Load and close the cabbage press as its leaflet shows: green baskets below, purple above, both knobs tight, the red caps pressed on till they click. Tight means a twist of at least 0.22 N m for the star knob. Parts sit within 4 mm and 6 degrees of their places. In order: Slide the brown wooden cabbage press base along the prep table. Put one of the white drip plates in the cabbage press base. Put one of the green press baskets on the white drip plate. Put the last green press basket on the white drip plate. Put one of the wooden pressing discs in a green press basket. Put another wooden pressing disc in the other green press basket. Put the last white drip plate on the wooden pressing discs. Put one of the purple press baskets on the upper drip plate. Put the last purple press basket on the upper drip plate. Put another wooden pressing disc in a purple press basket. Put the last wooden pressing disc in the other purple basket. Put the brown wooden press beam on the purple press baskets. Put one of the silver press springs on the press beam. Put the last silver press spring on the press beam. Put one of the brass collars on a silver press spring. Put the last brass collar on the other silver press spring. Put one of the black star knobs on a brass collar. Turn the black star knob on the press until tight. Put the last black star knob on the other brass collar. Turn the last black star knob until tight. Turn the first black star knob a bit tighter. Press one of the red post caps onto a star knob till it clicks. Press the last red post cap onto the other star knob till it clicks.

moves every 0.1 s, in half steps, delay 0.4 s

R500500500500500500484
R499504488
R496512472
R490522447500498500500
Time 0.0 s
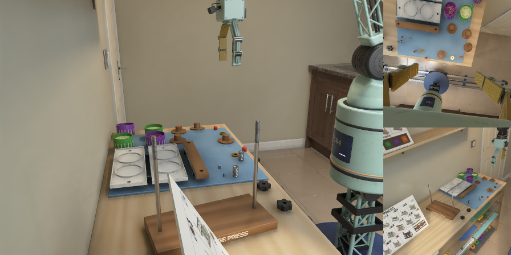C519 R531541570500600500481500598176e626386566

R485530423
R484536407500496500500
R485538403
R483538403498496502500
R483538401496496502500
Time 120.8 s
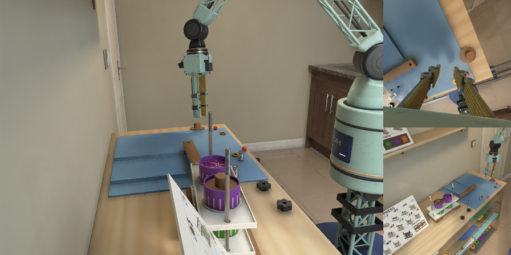C519 R501594582503599485543513590048e571417581

R497526518
R498518504
hold
hold
R502514500
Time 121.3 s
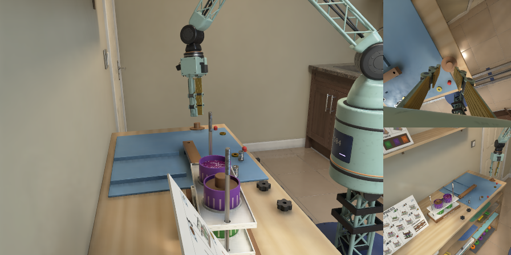C519 R497599602504598483542514589048e566424595

R502528502502500502500
R500536502
R500534500
R498530498
R498522498
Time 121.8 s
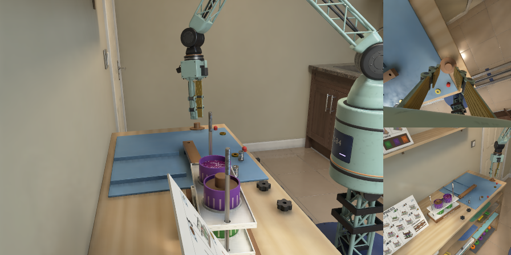C519 R497603602503599484542513590048e565425596

R500510498
hold
R500500500
hold
hold
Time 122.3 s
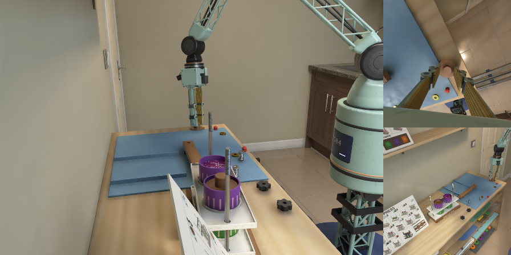C519 R497611602503599485542513590048e560430597

hold
R500498500500500500472
hold
R500500500
hold
hold
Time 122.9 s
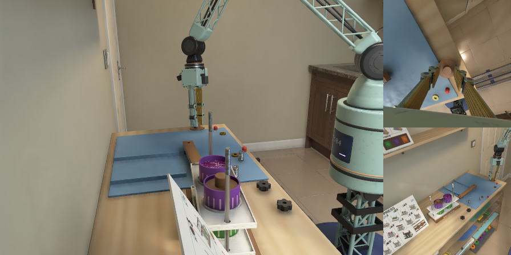C519 R497611602502599485542513590048e560430597

hold
hold
hold
R500482498
R503462492502500500500
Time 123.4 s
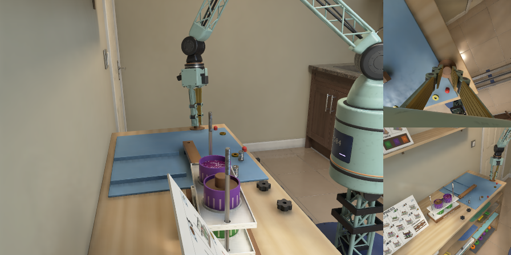C519 R497611602502599485542513590028e560430597

R508454468
R510462441502500500500
R514470415502500500500
R515474403502500500500
R517478397502500500500
R517478397500500498500
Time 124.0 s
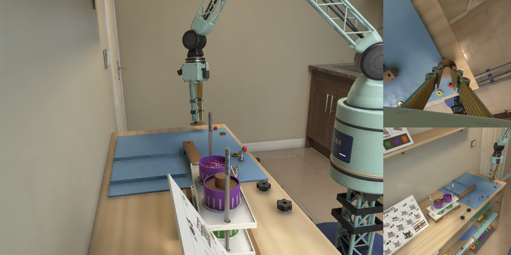C519 R498603597501599486543512590028e564425593

R517476397500500498500
R517476397
R519476395498498500500
R517478395500498500500
R517478397
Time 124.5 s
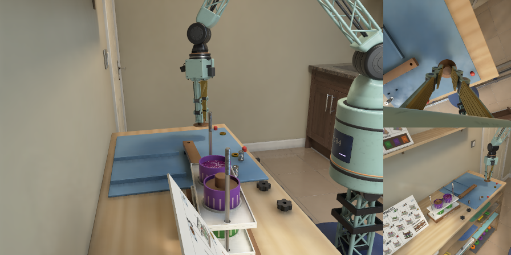C519 R503596570501599490543509590028e570417575

R517478397
R517478399498500500500
R517478397500500500500
R517478397
R517478397500500498500
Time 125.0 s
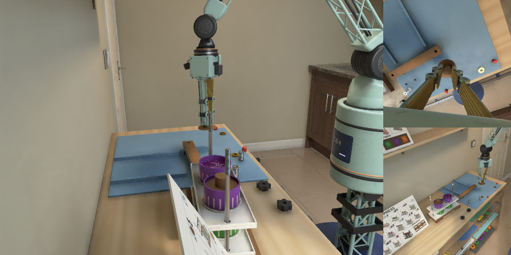C519 R508590541500600493542506590028e577411556

R517478397
R517478397498500500500
R517478397498500500500
R517478395500500500500
R517478395
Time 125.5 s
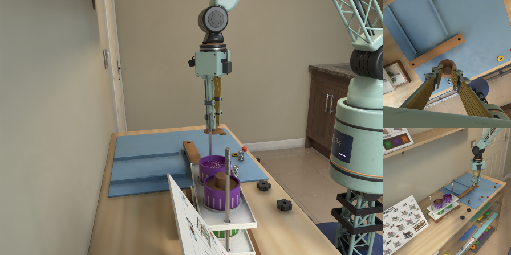C519 R513584512500600496543504590028e584408539

R517478397500498500500
R517478397
R517478395498500500500
R513478397500500500500
R509480396
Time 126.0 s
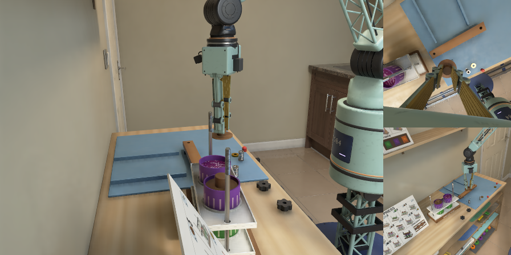C519 R517577484499600498543502590028e591408524

R503482394500500500500
R495480397
R477484400498500500500
R462488409498500500500
R449496432
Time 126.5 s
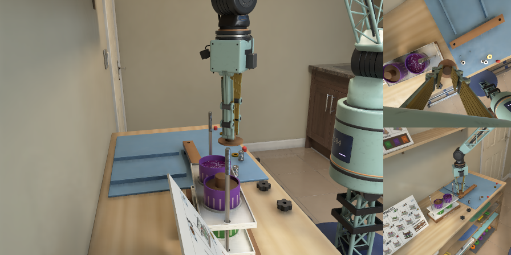C519 R521571455499600501543500590028e595410509

R445504458
R459516481
R478524494
R492516501498500504500
hold
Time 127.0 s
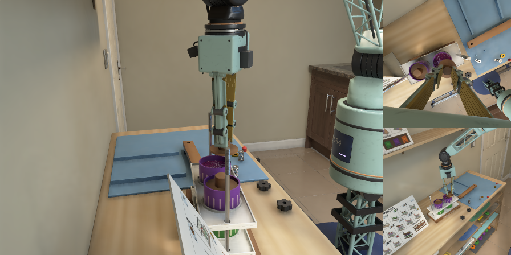C519 R513568431500600503542498591028e591420495

hold
R500500500
hold
hold
R498506502
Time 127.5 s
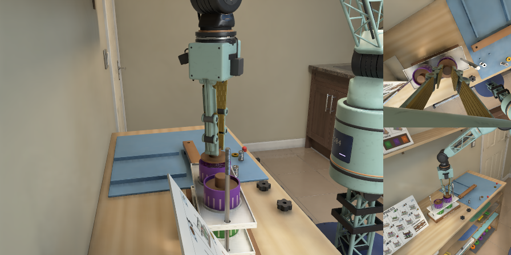C519 R509571430499600501543500590028e587424493

R498512502
R500518502
R500520500
R500520500
R500518500
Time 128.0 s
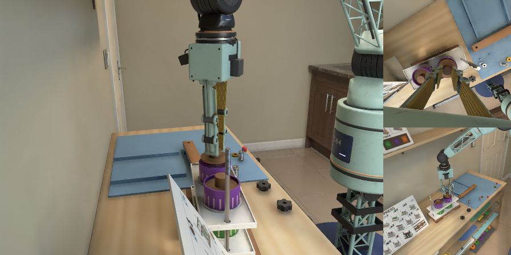C519 R508572430499600501543500591028e587425493

R500510500498500500500
hold
hold
R500500500500500500515
R500500500500498500513
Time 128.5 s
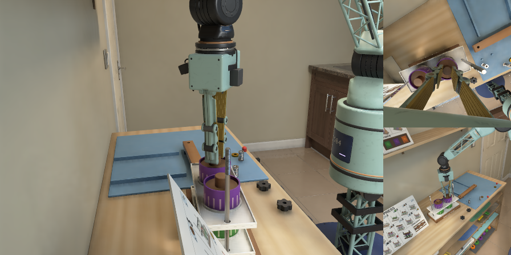C519 R508577430499600501543500591028e585427491

hold
hold
R500500500
hold
hold
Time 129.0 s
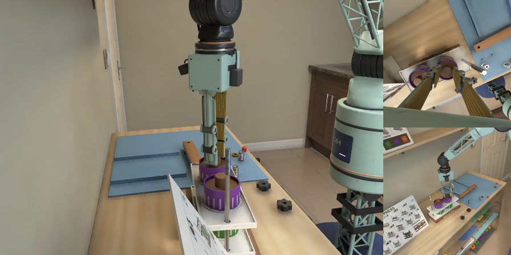C519 R508577430499600500542500591042e585427492

R500482500500500500513
R502464502
R515456513500502500500
R528462526500506500500
R547474549500510500500
R559486568500516498500
R552500584500522498500
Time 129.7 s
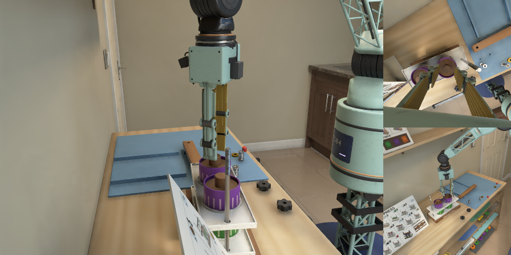C519 R509572430499600500542500591055e586425493

R538508593502526498500
R515520597502530496500
R495528596502534496500
R476538593502534496500
R464540588502534498500
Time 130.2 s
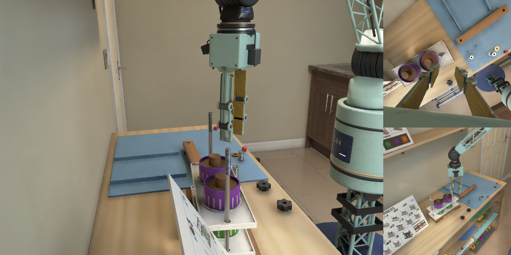C519 R522568447498600499555502584055e597412504

R454544583504534498500
R448544579504534498500
R443544576502534500500
R443546576502532502500
R445544574502532502500
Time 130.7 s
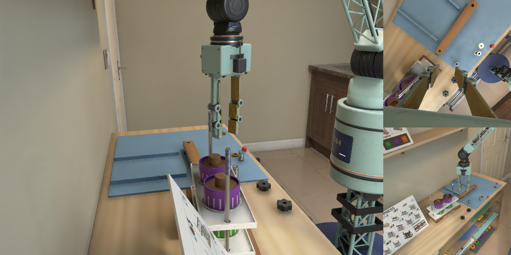C519 R517577473500600499579501562055e592410516

R445544572502532502500
R449542569502530502500
R458540557504524502500
R474536534504514504500
R489530513502506504500
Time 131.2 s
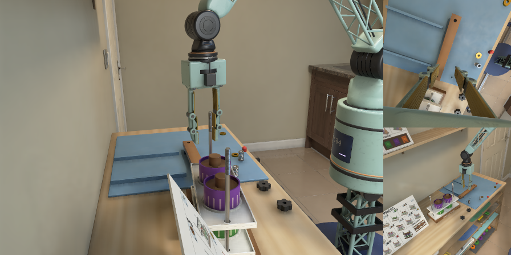C519 R502589494501600499594499534055e577417524

R498514504
hold
R500500498
hold
hold
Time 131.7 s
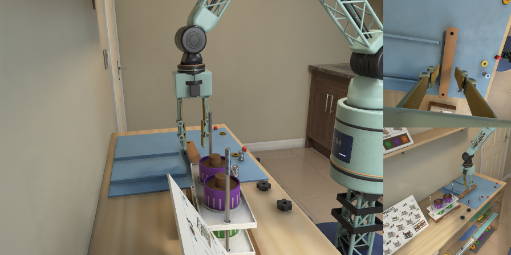C519 R495599504501600499598499518055e567424529

hold
R500516500
R500532500
R500538500
R500536500
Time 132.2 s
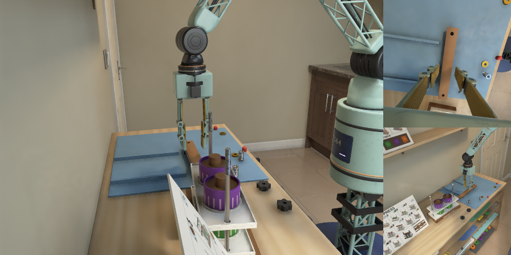C519 R495599504500600500598500519055e567424529

R500530500
R500526500
R500512500
hold
hold
